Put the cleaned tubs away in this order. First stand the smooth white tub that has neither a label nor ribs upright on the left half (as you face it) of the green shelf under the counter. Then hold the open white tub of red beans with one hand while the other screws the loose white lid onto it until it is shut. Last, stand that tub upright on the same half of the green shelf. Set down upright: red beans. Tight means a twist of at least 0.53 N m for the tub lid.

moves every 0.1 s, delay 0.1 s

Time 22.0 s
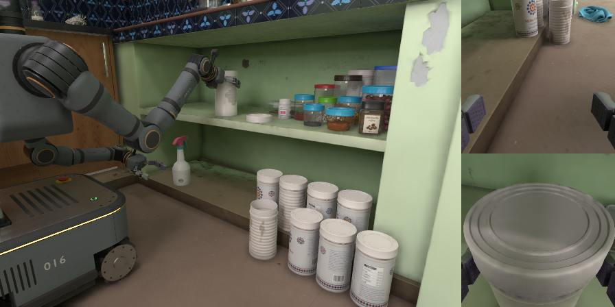C516 R494511556541534585590500456106e431545461 L417604544587529459456504410106e322568504

R483493463
R478493449498500501500
R481502439492500502500
R488515437484499504500
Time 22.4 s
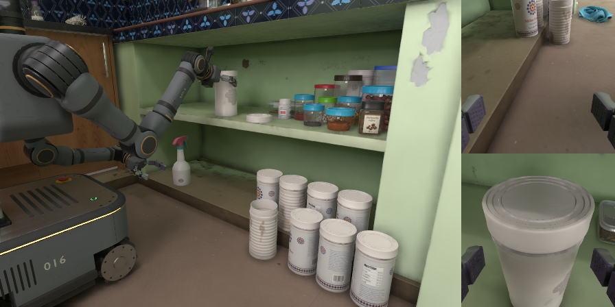C516 R489509543541535584590500456106e428551456 L417604544587529459456504410106e322568504

R499530440478499506500
R506540443476499507500
R513548447475500508500
R517552449475501507500
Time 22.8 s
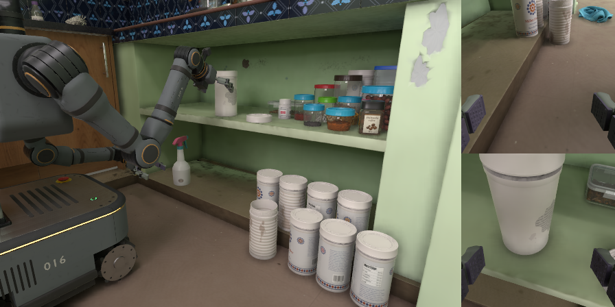C516 R488518524538555575590496458106e437554445 L417604544587529459456504410106e322568504

R521556452475501508500
R523557453475501508500
R526557455477500508500
R526556456478500508500
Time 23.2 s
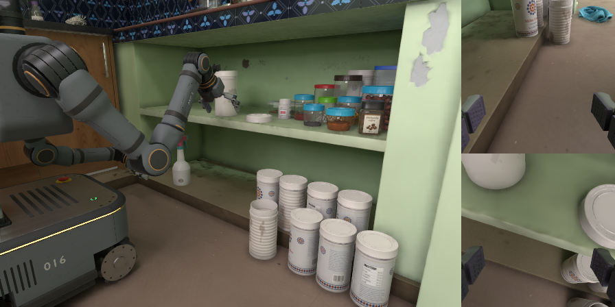C516 R494536508533576557591492459106e446555432 L417604544587529459456504410106e322568504

R528556457479500508500
R528555457480500509500
R529554457481500509500
R529553457482500509500
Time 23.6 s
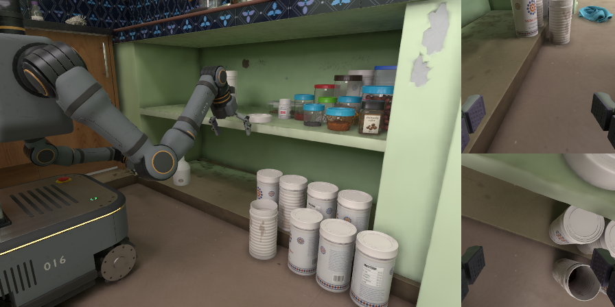C516 R504555494525590537592491461106e452554421 L417604544587529459456504410106e322568504

R528553457483500509500
R528553456484500509500
R528552456485500509500
R527551455486499509500
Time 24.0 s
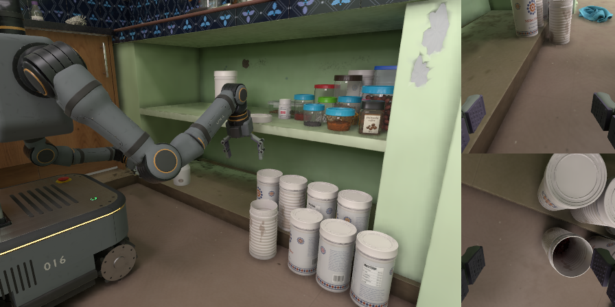C516 R513573480514597519593494463106e456551415 L417604544587529459456504410106e322568504

R526549455487499509500
R524546456489499508500
R519538462491500506500
R513528471493500504500
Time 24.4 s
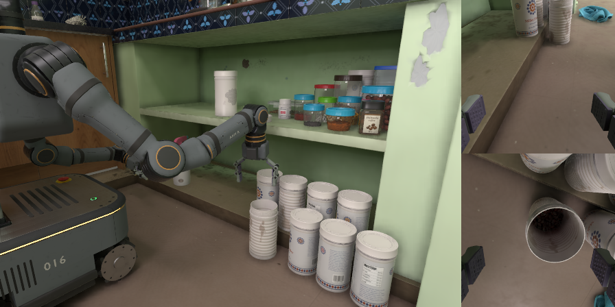C516 R522590466503600505594499465106e459549413 L417604544587529459456504410106e322568504

R507516484
R504506493
hold
hold
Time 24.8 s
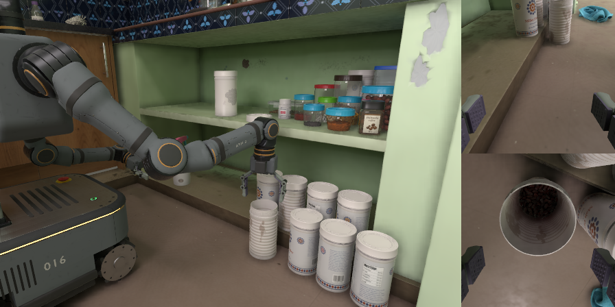C516 R525596460500600500594500465106e459548413 L417604544587529459456504410106e322568504

hold
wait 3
R499498501 L501499500
hold
hold
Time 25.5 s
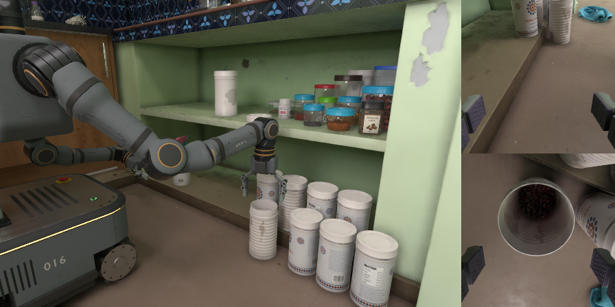C516 R525596460500600500594500465106e459548413 L418604544587529459456504410106e322568504

hold
R501504505
R503511510
R504520514
R504525515
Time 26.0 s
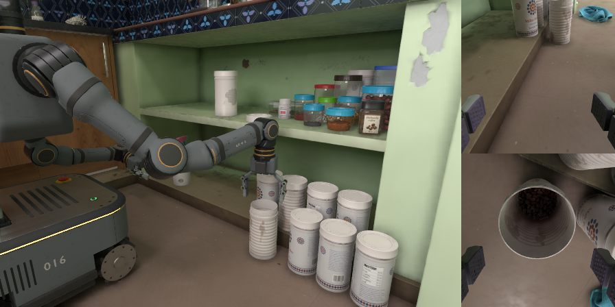C516 R525598462500600500593500465106e459548416 L418604544587529459456504410106e322568504

R503527511500500500500
R502527507
R501527503
R500526501
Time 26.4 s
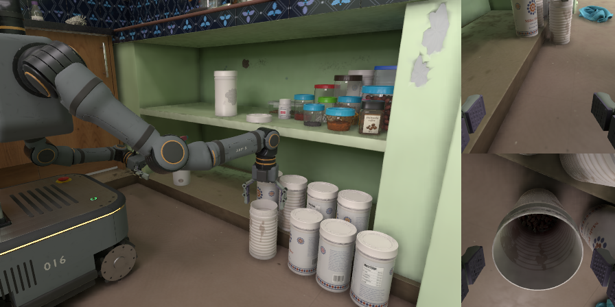C516 R526607465499600500593501464106e459548422 L418604544587529459456504410106e322568504

R499524500
R499520500
R499513500
R500506500
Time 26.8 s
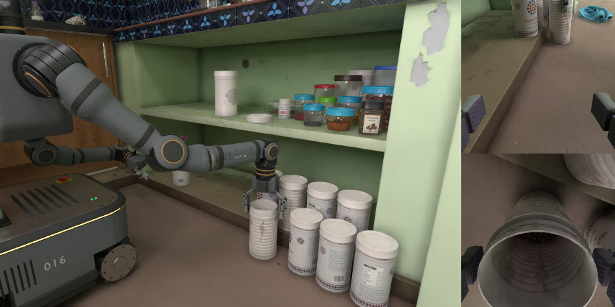C516 R526615466500600500593500464106e458548423 L418604544587529459456504410106e322568504

hold
R500499499500500500460
R500498500500500500460
R500498500500500500460
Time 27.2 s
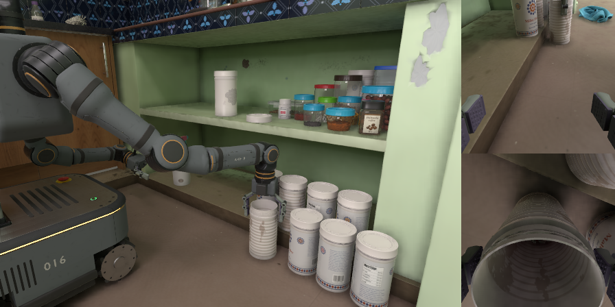C516 R526617466500600500594500465105e458548424 L418604544587529459456504410106e322568504

R500498500500500499460
R500499500500500500460
R500499499500500500490
R500498499500500500490
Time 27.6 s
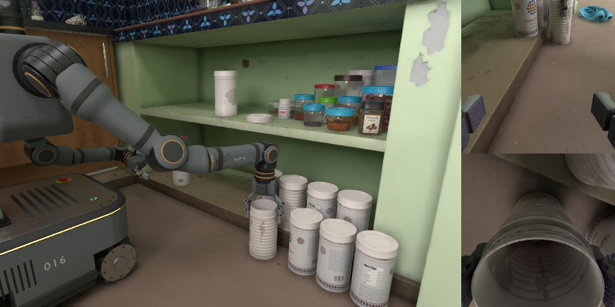C516 R526616466500600500594500465092e458547424 L418604544587529459456504410106e322568504

R499493500500500499490
R499486500
R500475500
R500468500
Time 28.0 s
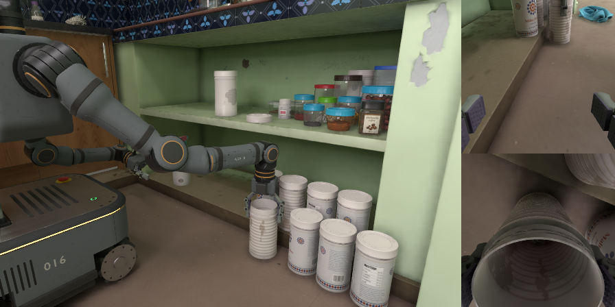C516 R526614466500600500594500465092e458548422 L418604544587529459456504410106e322568504

R500468500
R499474500
R500484499
hold
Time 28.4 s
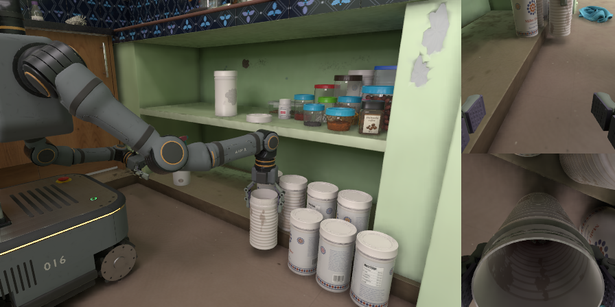C516 R526605466501600500594499465092e458548420 L418604544587529459456504410106e322568504

R500496500
hold
hold
hold
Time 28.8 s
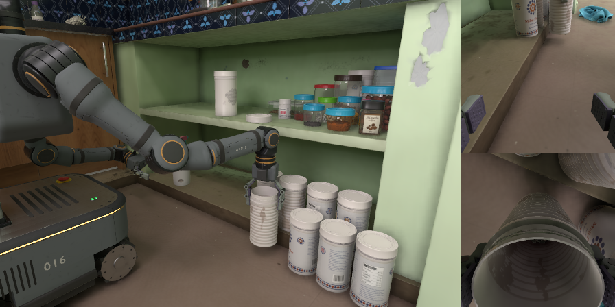C516 R526604466500600500594500465092e459548420 L418604544587529459456504410106e322568504

R492500505
R484501511
R470503521499499501500
R461504530499498501500
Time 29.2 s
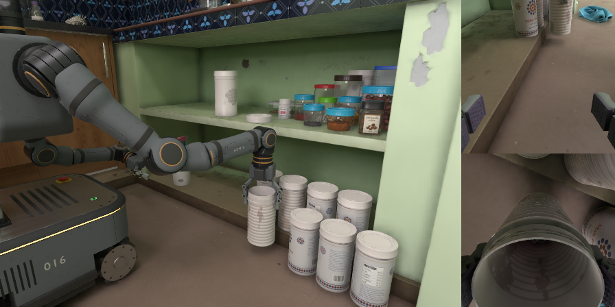C516 R522604468501600500594499465092e456550421 L418604544587529459456504410106e322568504

R453505537
R450505541500498500500
R449504542500498500500
R449503543501498500500 L501499499
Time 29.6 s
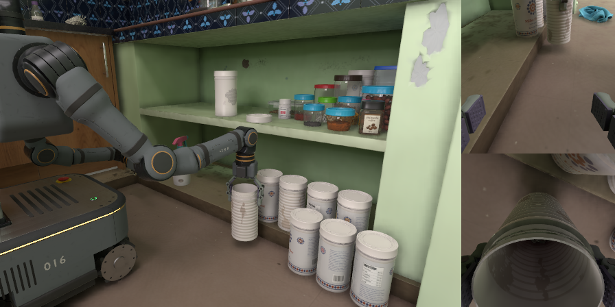C516 R507607481501600499594499467092e447556427 L418604544587529459456504410106e322568504

R449502543501498500500 L509501497
R449502543501498501500 L520503493
R449501544501498501500 L537507489
R450501544501498503500 L551510485
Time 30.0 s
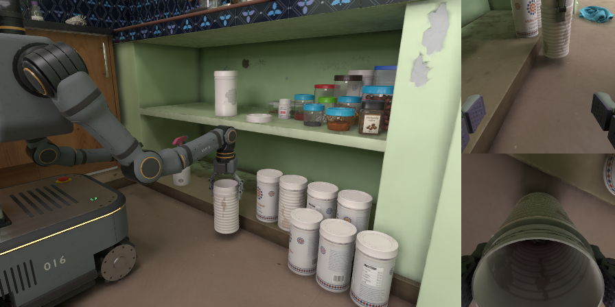C516 R490608495500600499595499469092e435560436 L423605543587529459456504410106e326568503

R451500546503498504500 L560514480500500500500
R452499547505498505500 L562517475
R454499547507498507500 L559519471
R458498545508498508500 L554520469
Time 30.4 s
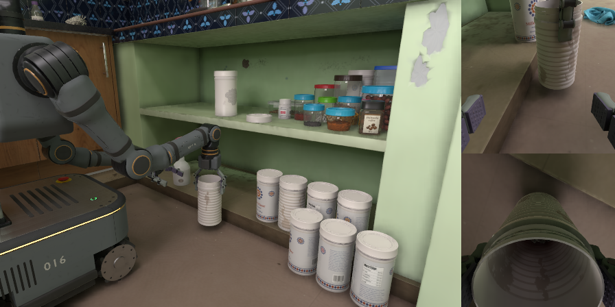C516 R474608511496600503596505471092e426559446 L443611535587528459456504410106e343566502

R466498538507498507500 L545517471
R475498528506499506500 L536514476
R486498516 L530509481
R494498507 L527507483
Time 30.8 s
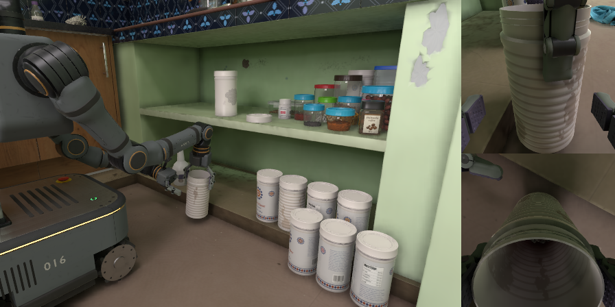C516 R464608521488599510595514473092e423557451 L456616527587528459456504410106e354561502

R498498502 L525505485
L521504487
L514502491
hold
